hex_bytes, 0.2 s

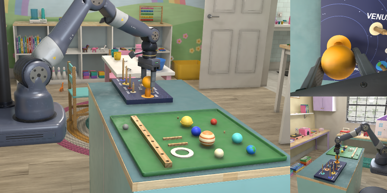R 28 435 1670, 0 100 0, -60 0 80, 55. Base. Camera 523, 1 29 96, 100 -3 0

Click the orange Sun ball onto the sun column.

8008008008008008005A0800800800
